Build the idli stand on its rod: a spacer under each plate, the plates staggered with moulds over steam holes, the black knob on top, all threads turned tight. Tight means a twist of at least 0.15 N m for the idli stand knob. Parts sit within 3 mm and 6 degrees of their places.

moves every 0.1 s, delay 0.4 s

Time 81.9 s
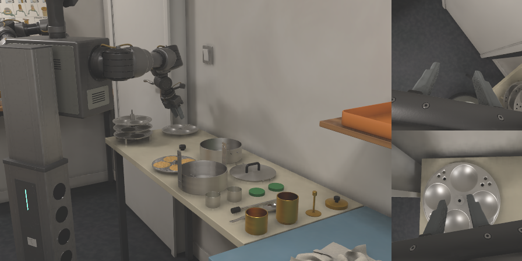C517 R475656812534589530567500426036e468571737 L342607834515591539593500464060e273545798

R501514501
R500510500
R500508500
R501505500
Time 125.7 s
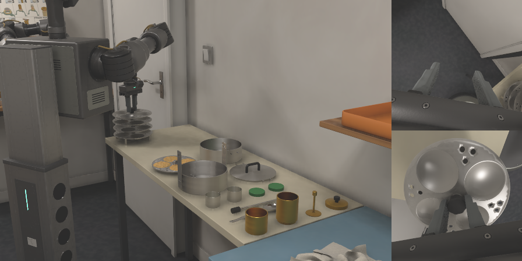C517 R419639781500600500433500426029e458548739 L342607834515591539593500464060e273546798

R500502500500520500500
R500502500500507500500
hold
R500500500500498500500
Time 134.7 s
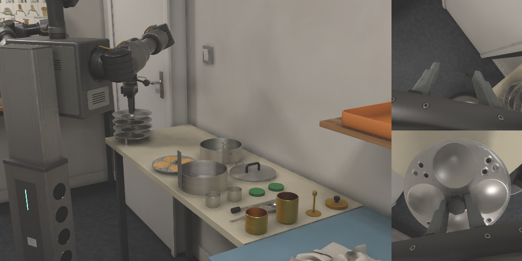C517 R419639781500600500491500400029e458549739 L342607834515591539593500464060e273546798

hold
hold
hold
hold
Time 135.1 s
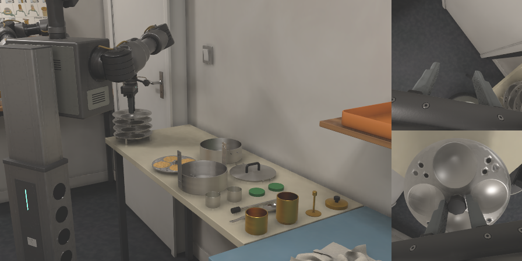C517 R419639781500600500491500400040e458549739 L342607834515591539593500464060e273546798

R500495499e499492499
R500488499e498482497
R500476498501500500500e501476494
R501468496503500500500e506474491
R501468491507500501500
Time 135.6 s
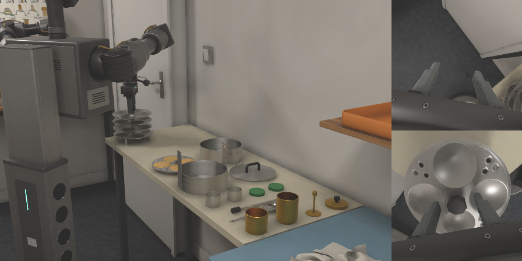C517 R419639781500600500491500400060e458549739 L342607834515591539593500464060e273546798

R502476484511500501500
R502481479515500501500
R502483477516500502500
R502485479515500502500
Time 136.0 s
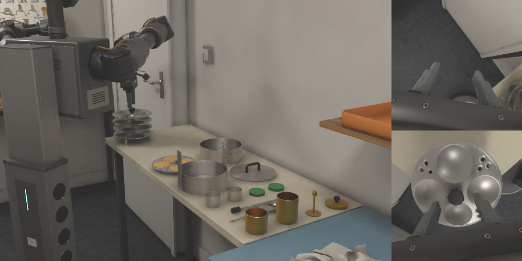C517 R419630780500600503491503400060e459540737 L342607834515591539593500464060e273546798

R501487482513500501500
R500491487509500501500
R500495493505500501500
R501498497
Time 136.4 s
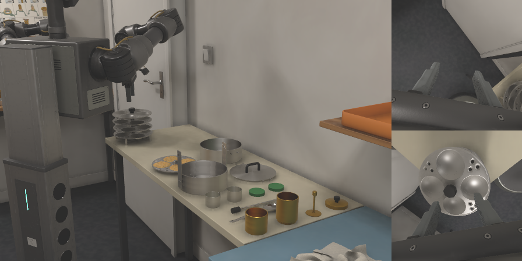C517 R419621772499597523490523403060e471533729 L343607834515591539593500464060e273546798

hold
hold
hold
hold
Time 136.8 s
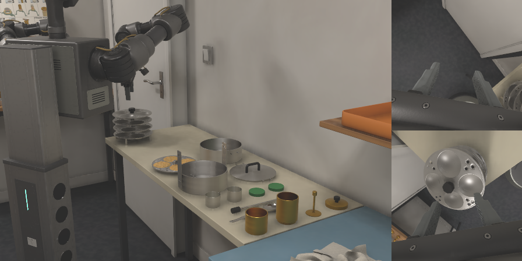C517 R419616766497593537490537408060e475530725 L342607834515591539593500464060e273546798

hold
hold
hold
hold
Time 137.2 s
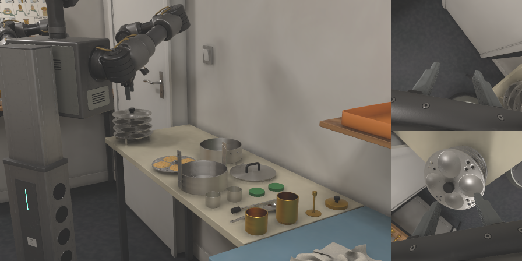C517 R420616766497593537490537408060e476530724 L342607834515591539593500464060e273546798

hold
hold
hold
hold
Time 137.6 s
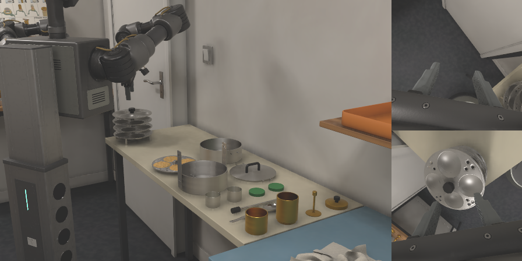C517 R420616766497593537490537408060e476530725 L342607834515591539593500464060e273546798

hold
hold
hold
hold
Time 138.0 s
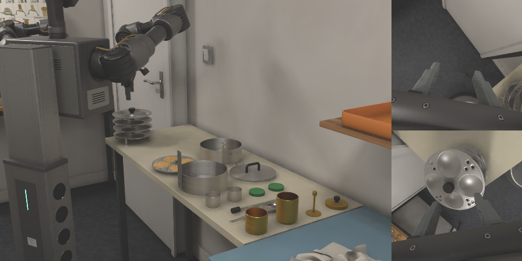C517 R420616766497593537490537408060e476530725 L342607834515591539593500464060e273546798

done
